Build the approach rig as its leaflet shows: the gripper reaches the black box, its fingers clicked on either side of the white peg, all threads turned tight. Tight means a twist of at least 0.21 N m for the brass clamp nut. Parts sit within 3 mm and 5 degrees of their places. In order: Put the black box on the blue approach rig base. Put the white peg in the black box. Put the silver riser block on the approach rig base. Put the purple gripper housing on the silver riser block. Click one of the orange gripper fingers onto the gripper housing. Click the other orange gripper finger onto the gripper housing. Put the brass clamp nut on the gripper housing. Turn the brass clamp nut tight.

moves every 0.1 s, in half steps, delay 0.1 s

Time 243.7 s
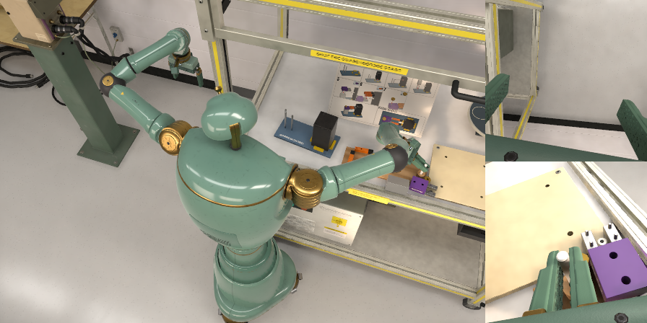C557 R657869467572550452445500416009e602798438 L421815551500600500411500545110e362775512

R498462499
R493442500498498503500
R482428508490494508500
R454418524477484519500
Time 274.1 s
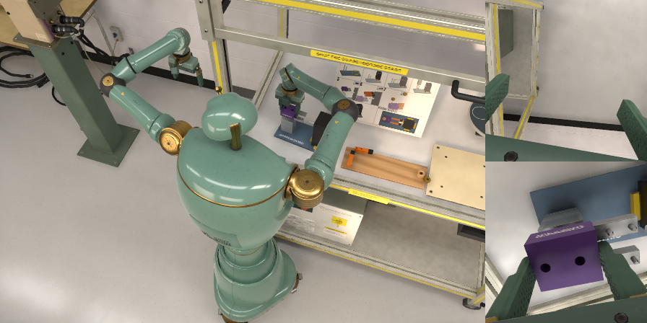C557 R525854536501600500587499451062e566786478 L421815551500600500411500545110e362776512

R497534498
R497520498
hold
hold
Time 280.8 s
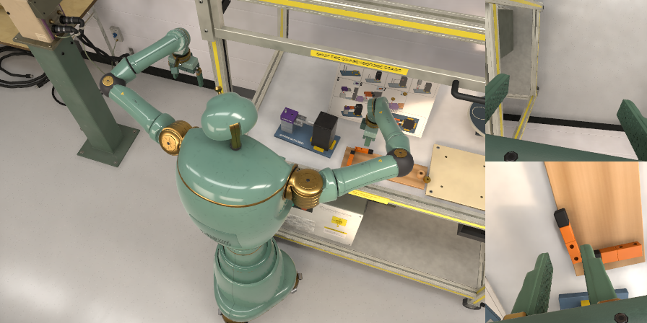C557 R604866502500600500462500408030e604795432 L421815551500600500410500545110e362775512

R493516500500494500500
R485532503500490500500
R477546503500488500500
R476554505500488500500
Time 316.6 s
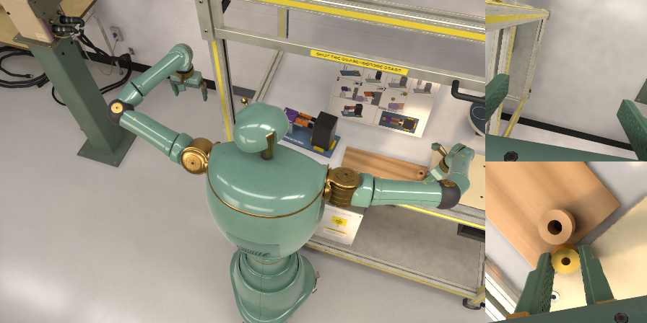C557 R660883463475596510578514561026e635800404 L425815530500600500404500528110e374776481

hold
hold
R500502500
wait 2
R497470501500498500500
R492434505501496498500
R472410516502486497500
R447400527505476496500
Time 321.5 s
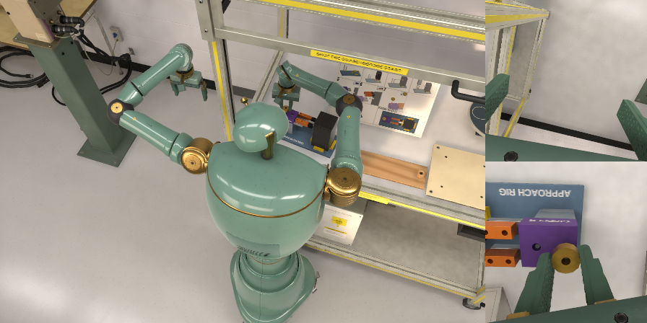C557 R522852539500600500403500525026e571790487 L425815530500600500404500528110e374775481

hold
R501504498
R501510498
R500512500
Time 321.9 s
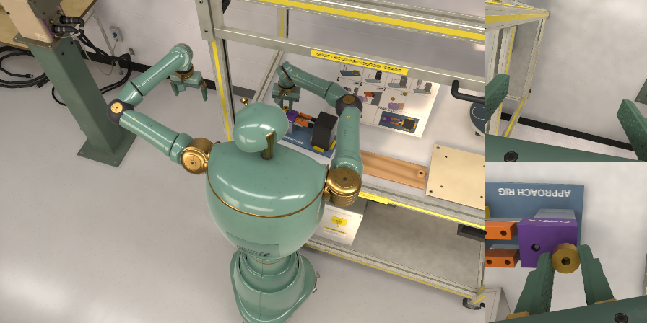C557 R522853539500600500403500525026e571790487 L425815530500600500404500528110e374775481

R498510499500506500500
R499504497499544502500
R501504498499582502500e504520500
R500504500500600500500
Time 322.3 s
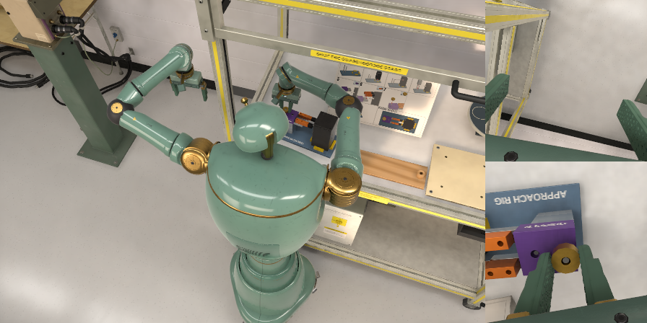C557 R522854539500600500411500545026e571792487 L425815530500600500404500528110e374775481

R500504500500604500500
R500504500500606500500
R500504500498606499500
R500504500500604500500e500522500
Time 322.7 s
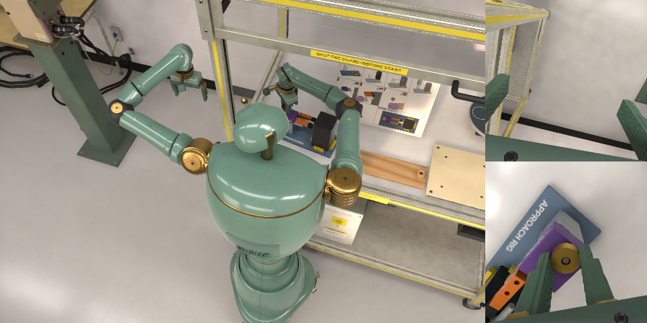C557 R522854539500600500468500595026e572795487 L425815530500600500404500528110e374775481

R500504500500604500500
R499504502500604500500
R499504502500606500500
R499504502500606500500
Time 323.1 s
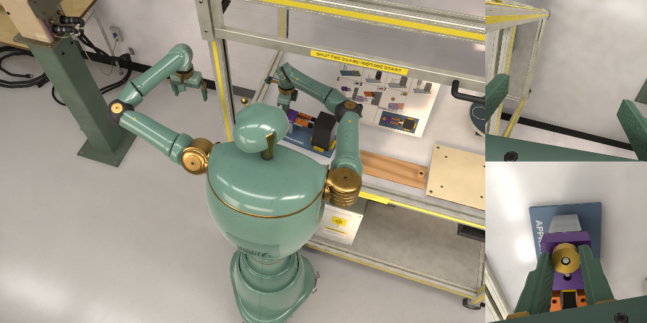C557 R522854539500600500543500590026e571798487 L425815530500600500404500528110e374776481

R499504502500606500500e497526498
R499504502500606500500
R501504503500606500500
R501504503500606500500
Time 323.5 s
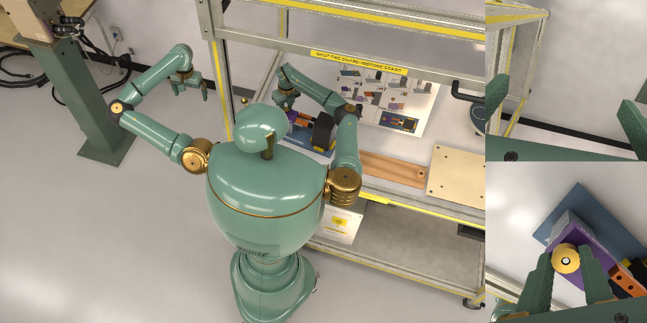C557 R522854538500600499594500534026e571803487 L425815530500600500404500528110e374775481

R501504503500604500500
R501504503500604500500e496502502
R501504503500606500500
R501504503498604499500e501498498
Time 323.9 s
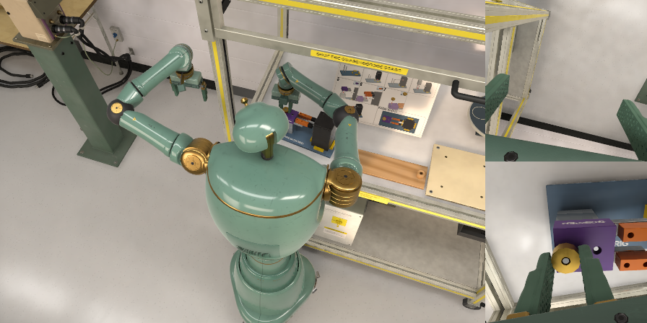C557 R521854538500600499591500458026e570805487 L425815530500600500404500528110e374775481

R502504504498604499500e500494500
R502504504500606500500
R503504502498606499500e500504500
R503504502498606499500
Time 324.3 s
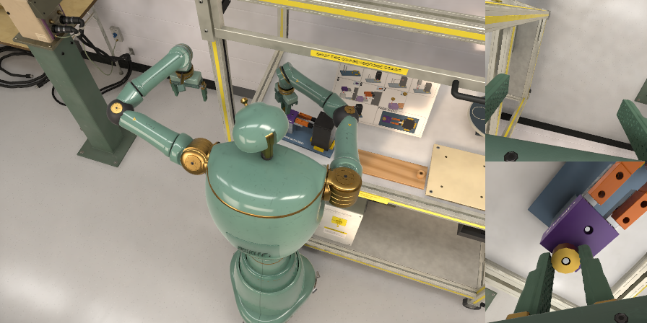C557 R521854539499600499526499403026e571805487 L425815530500600500404500528110e374776481

R503504502498604499500e500498500
R502504501498606499500
R502504501498606499500e500498500
R502504501498606499500
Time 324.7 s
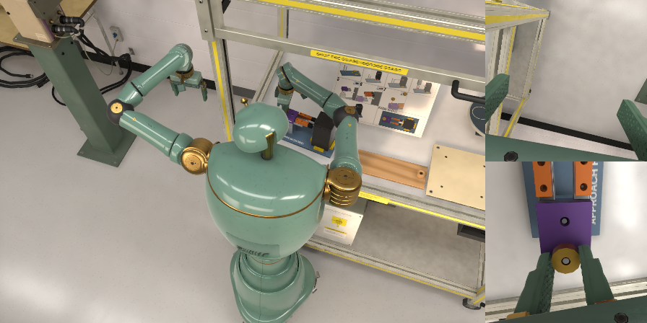C557 R521854539499600499459499409026e571805487 L425815530500600500404500528110e374775481

R503502499498598499500
R503500499498562499500
R503498499500516500511
R503498499500458500500
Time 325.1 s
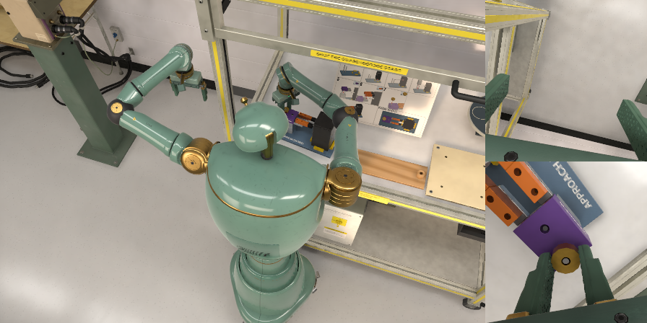C557 R521854539500600499417499444029e570806487 L425815530500600500404500528110e374776481

R501498498500412500500
R500498500500392500500
R500500500500388500500
R500498500499388502500
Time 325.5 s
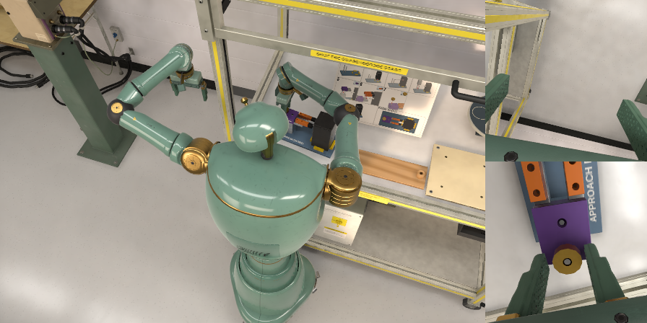C557 R522854539500600499467499406037e571803487 L425815530500600500404500528110e374775481

R501498498499390502500
R499500497502390501500
R501500498502388501500
R500498500500390500500e497488501
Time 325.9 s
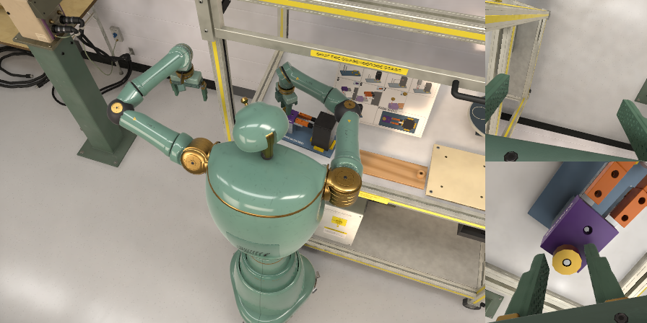C557 R522854539500600499548499412037e571798487 L425815530500600500404500528110e374775481

R500498500500390500500
R500500500502390501500
R501500498502390501500
R501498498500388500500
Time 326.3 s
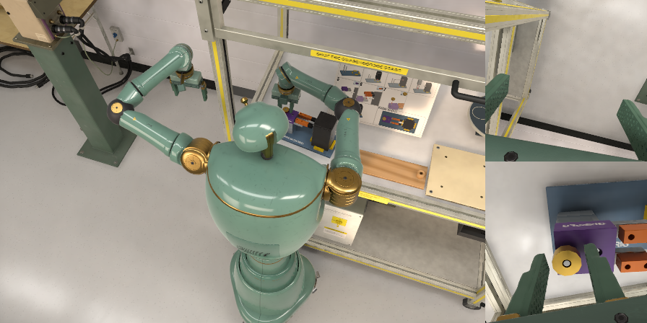C557 R522854539500600499597499476037e571795487 L425815530500600500404500528110e374776481

R501498498500390500500
R500498500499388502500
R500498500499390502500
R500500500502392501500
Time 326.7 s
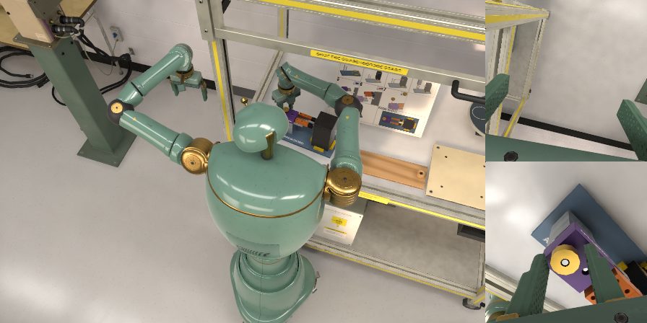C557 R522854539501600499583500556037e571791488 L425815530500600500404500528110e374776481

R501500498502390501500
R501500498500390500500e500498500
R498498499500388500500
R498498499499388502500
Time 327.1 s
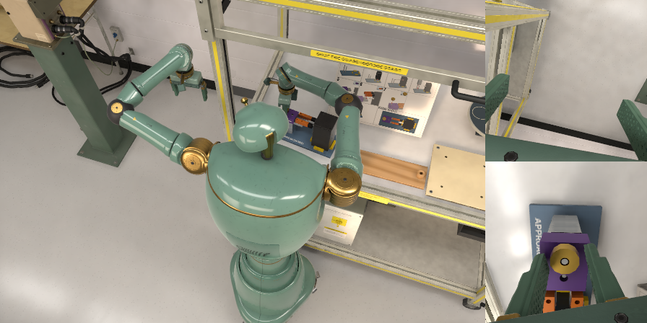C557 R522854539501600500514500599037e571789487 L425815530500600500404500528110e374775481

R500500500499390502500
R501500498500390500500
R501500498502398501500
R498500499500436500500
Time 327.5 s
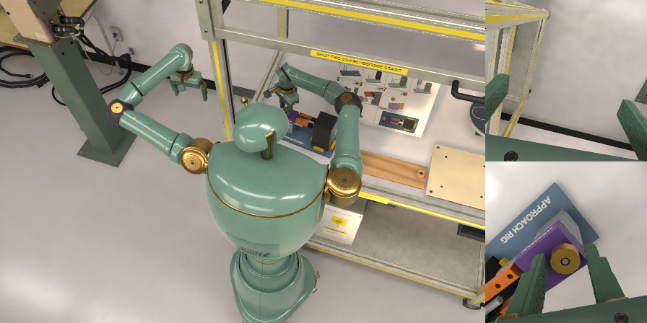C557 R522854539500600500436500577037e570787487 L425815530500600500404500528110e374775481

R500502500500478500500
R500502500
hold
R501500498500500500500
hold
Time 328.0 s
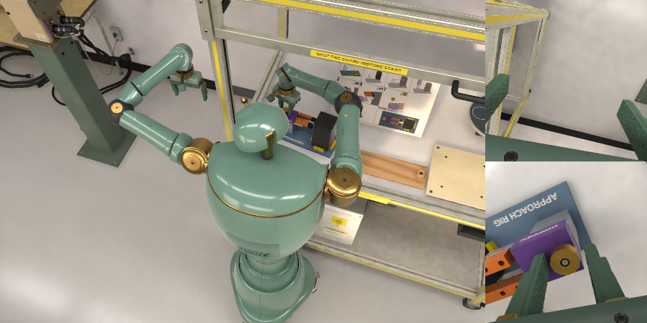C557 R522855539500600500423500564037e570787487 L425815530500600500404500528110e374775481

R501500498500508500463
R500500500500546500500
R498498499500588500500
R498498499500608500500
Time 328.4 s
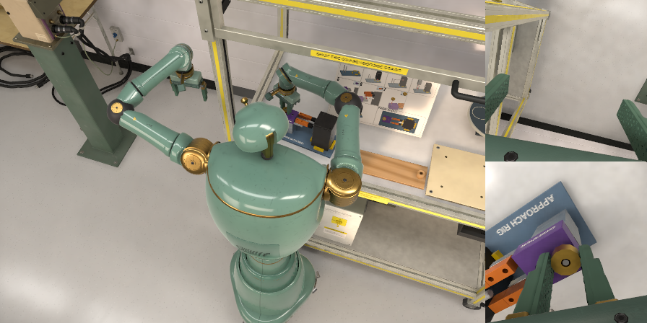C557 R522855539500600500440500580027e570787487 L425815530500600500404500528110e374775481

R498498499500610500500
R500498500500610500500
R500498500498610499500e499516502
R499498502498610499500
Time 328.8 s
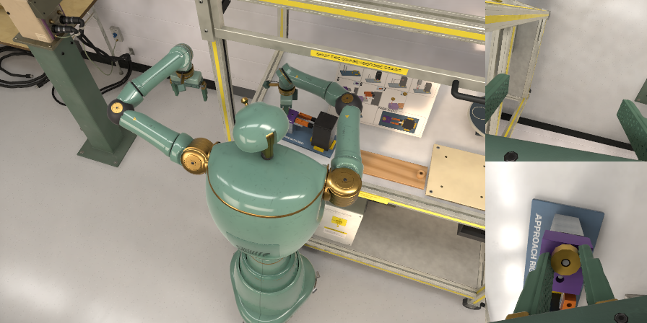C557 R522855539500600500529500596027e571790487 L425815530500600500404500528110e374776481

R499498502500612500500
R499498502500612500500
R499498502500610500500
R499498502500612500500
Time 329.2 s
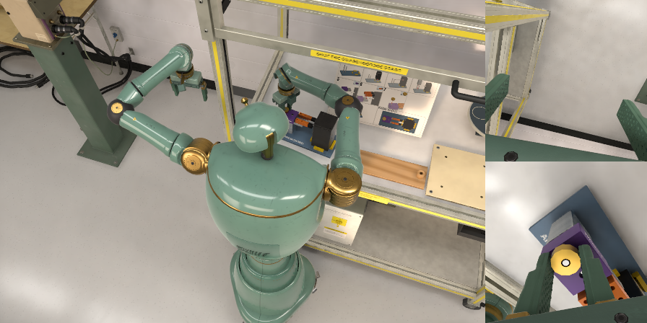C557 R522855538501600499585500553027e571792488 L425815530500600500404500528110e374776481

R501498503500612500500
R501498503500610500500
R501498503501610498500e500520500
R501498503501612498500
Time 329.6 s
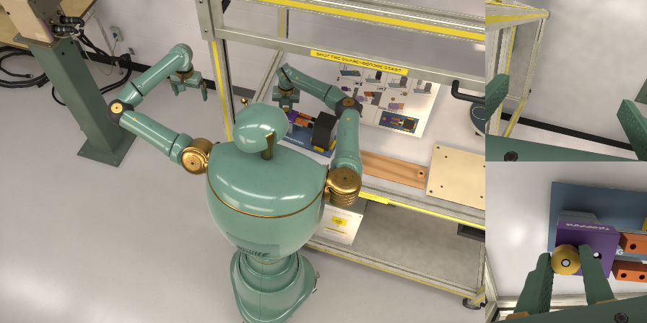C557 R521855538500600499596500472027e571794487 L425815530500600500404500528110e374776481

R501498503500610500500
R501498503500612500500
R502498504498614499500
R503498502498612499500
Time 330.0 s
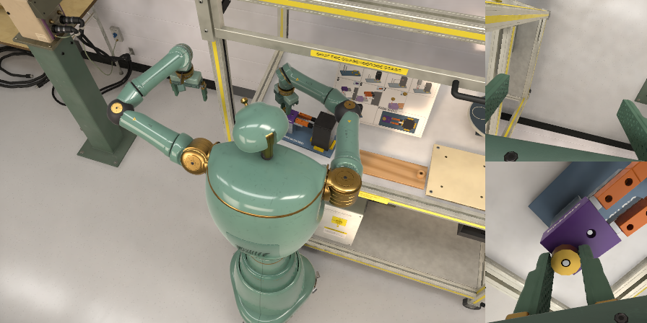C557 R521855539499600499544499410027e571799487 L425815530500600500404500528110e374776481

R503498502499610497500
R503498502498610499500
R502498501498612499500e495524497
R502498501498612499500
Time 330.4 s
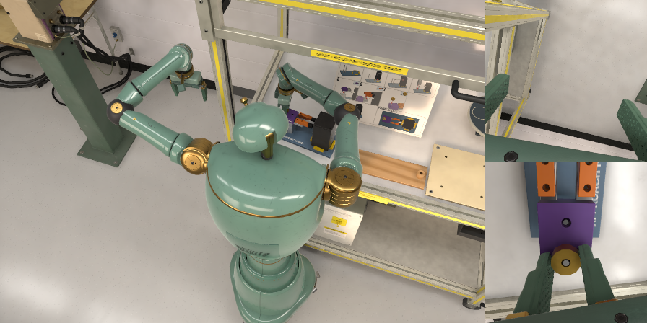C557 R521855539499600499463499407027e571802487 L425815530500600500404500528110e374776481

R503498499500602500500
R503498499500564500500
R503498499500516500510
R503498499500458500500
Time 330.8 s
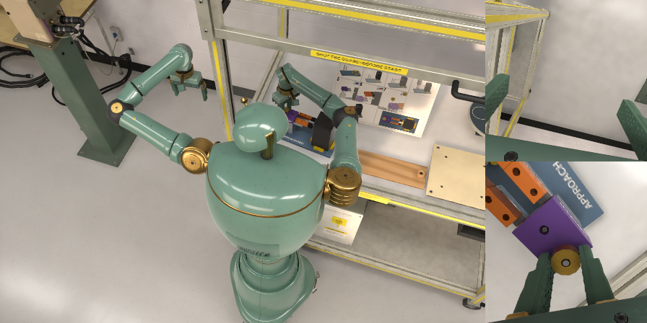C557 R521855539500600500417499444027e571806487 L425815530500600500404500528110e374775481

R503498499500412500500
R500498500500392500500
R498500499500390500500
R499500497500390500500
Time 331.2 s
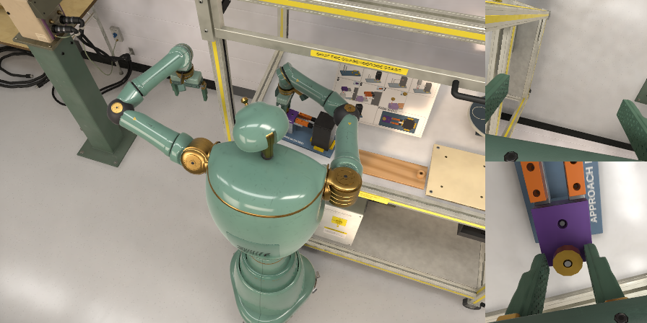C557 R522855539500600499466499406037e571803487 L425815530500600500404500528110e374775481

R501498498499388502500
R501498498501390503500
R500500500502388501500
R500498500500390500500e497490501
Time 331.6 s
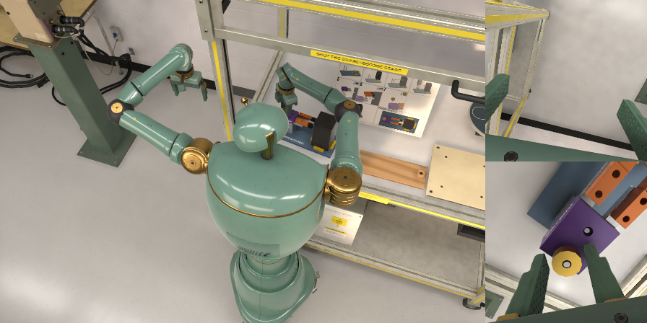C557 R522855539500600499548499412037e571799487 L425815530500600500404500528110e374775481

R500498500500390500500
R500498500502388501500
R501498498502388501500
R501500498500390500500
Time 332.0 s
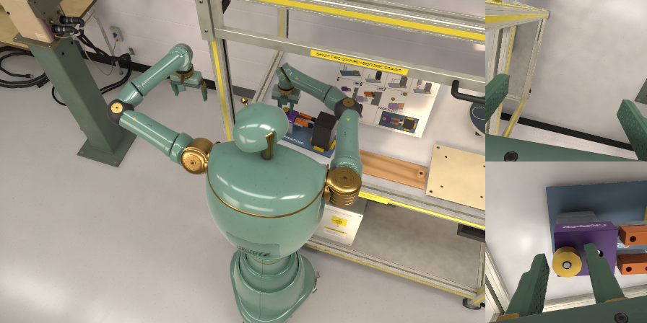C557 R521855539500600499597499477037e571796488 L425815530500600500404500528110e374776481

R501500498500390500500
R498500499499388502500
R500498500499390502500
R501498498502390501500
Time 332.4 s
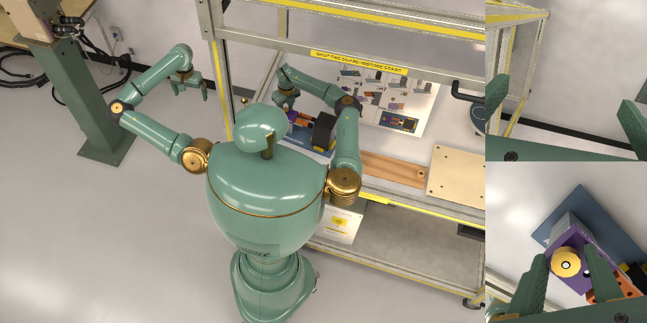C557 R521855539500600499583500556037e571792488 L425815530500600500404500528110e374776481

R501498498502388501500
R500498500500390500500
R500500500500388500500
R500498500499390502500
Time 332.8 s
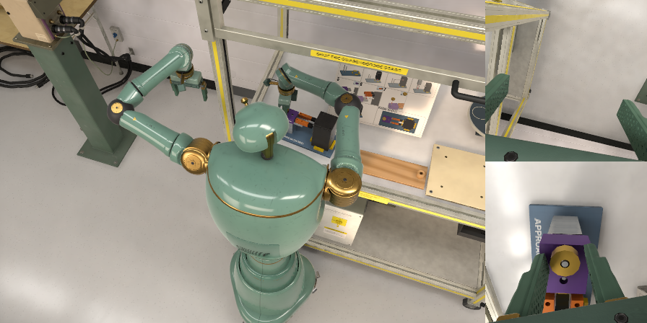C557 R522855539501600500514500599037e570789487 L425815530500600500404500528110e374776481

R501498498499390502500e500498500
R499500497500390500500
R501500498502398501500
R500498500500436500500
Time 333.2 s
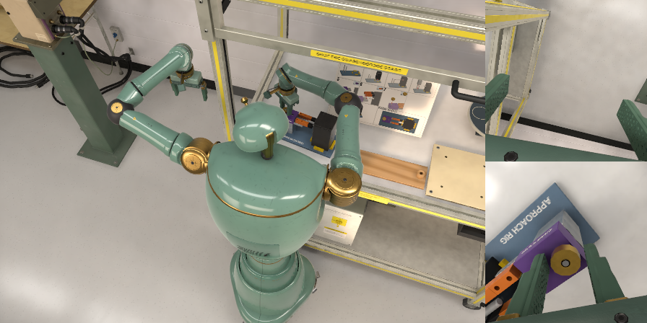C557 R522855539500600500437500577037e570788487 L425815530500600500404500528110e374775481

R500500500500476500500
hold
hold
R501498498500548500463
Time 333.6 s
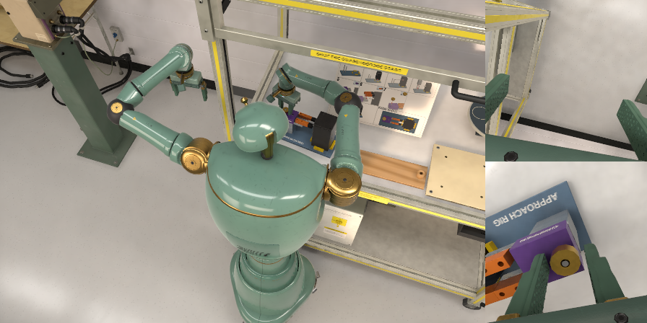C557 R522855539500600500423500564037e570787487 L425815530500600500404500528110e374775481

R501498498500594500500
R500500500500610500500
R500500500500610500500
R500500500500610500500
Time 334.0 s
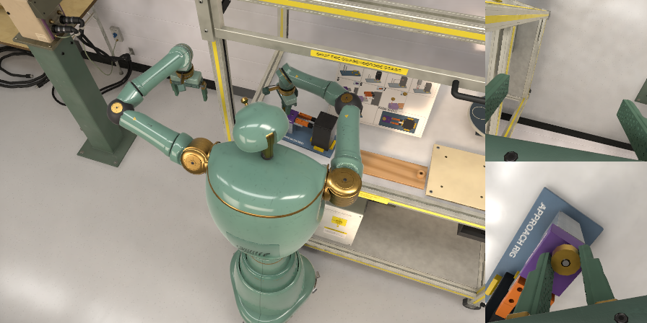C557 R522855539500600500478500598027e570788487 L425815530500600500404500528110e374775481

R500500500498610499500
R499500502498610499500e501514498
R499500502500610500500
R499500502500612500500
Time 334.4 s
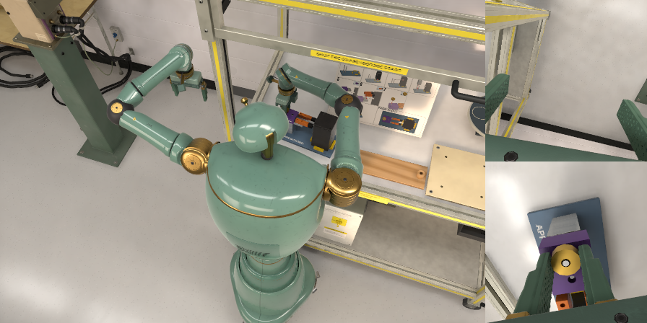C557 R522855539501600499557500583027e570790487 L425815530500600500404500528110e374775481

R499500502500612500500
R499500502500610500500
R501500503501610498500e499520502
R501500503501610498500
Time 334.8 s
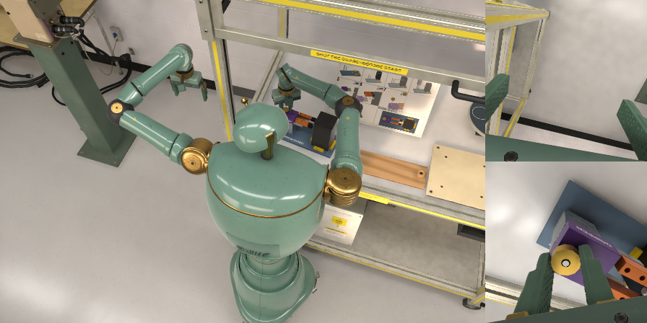C557 R521855538500600499600500503027e571794487 L425815530500600500404500528110e374776481

R501500503500612500500
R501500503500612500500
R501500503500610500500
R501500503499610497500
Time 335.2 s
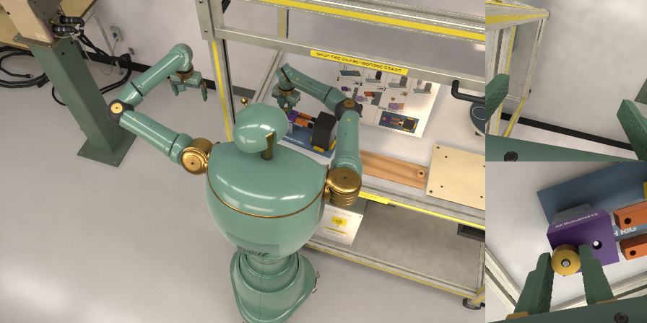C557 R521855538500600499577499436027e571797487 L425815530500600500404500528110e374776481

R502498501499612497500
R502500501500612500500
R502498501500612500500
R502498501500610500500e497524498
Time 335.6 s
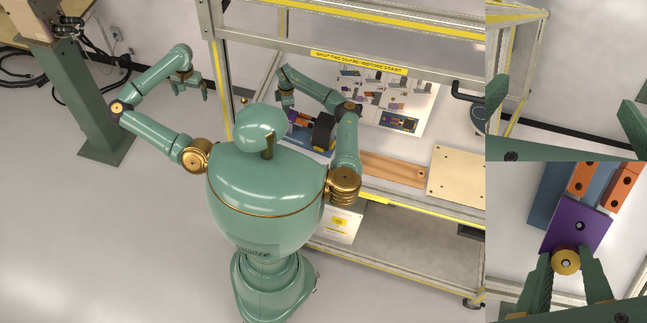C557 R521855539500600499503499400027e571800487 L425815530500600500404500528110e374776481

R502498501498610499500
R502498501498612499500
R502498501500604500500
R503498499500564500500
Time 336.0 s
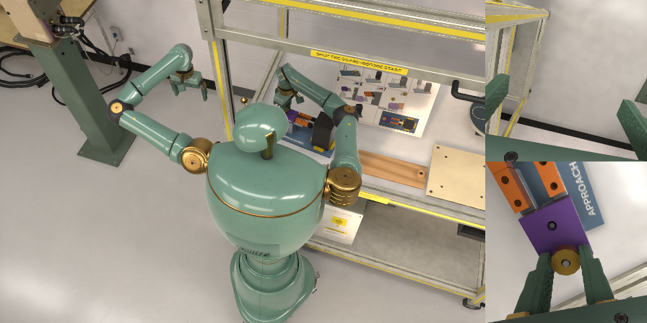C557 R521855539500600499428499430027e570804487 L425815530500600500404500528110e374775481

R503498499500514500510
R503498499500458500500
R501500498499412502500
R498500499501392503500
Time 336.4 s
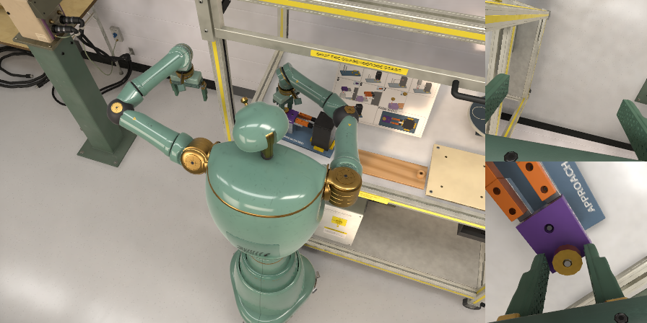C557 R522855539500600499431499427037e570805487 L425815530500600500404500528110e374775481

R498500499502388501500
R501498498500390500500
R501498498500392500500
R500498500502390501500
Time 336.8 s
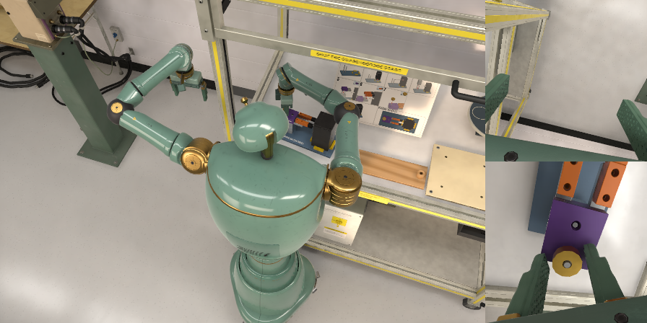C557 R522855539500600498507498400037e571800487 L425815530500600500404500528110e374775481

R500500500502388501500e502490501
R501498498500388500500
R501500498500390500500
R500498500502390501500
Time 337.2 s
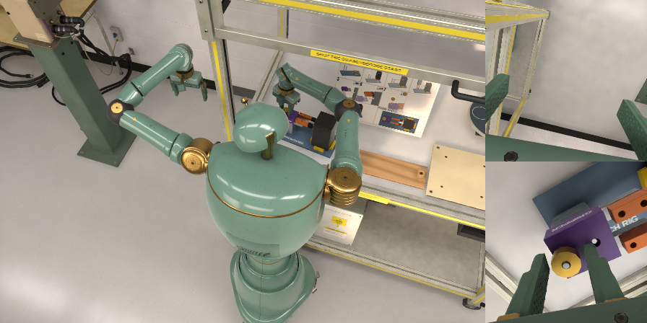C557 R522855539500600499585499447037e571796487 L425815530500600500404500528110e374776481

R499500497500388500500
R501498498500390500500
R500498500499390502500
R500498500499390502500
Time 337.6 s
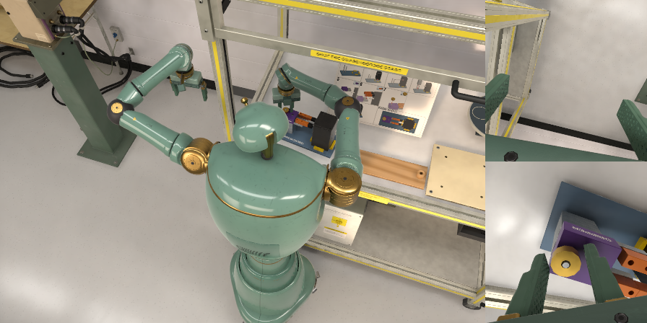C557 R522855539501600499599499517037e571793488 L425815530500600500404500528110e374776481

R500500500502392501500
R500500500502390501500
R501498498500390500500
R501498498500390500500e500496500
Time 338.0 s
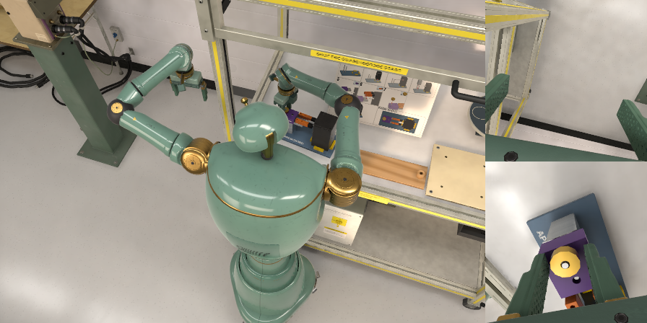C557 R522855539501600500545500589037e570790488 L425815530500600500404500528110e374776481

R500498500499390502500
R500500500499390502500
R498500499502390501500
R499498497502390501500
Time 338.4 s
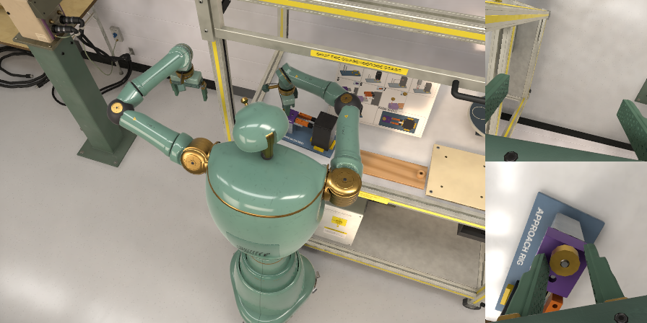C557 R521856539500600500465500594037e570788487 L425815530500600500404500528110e374776481

R501498498500396500500
R500500500500434500500
R500500500500476500500
hold
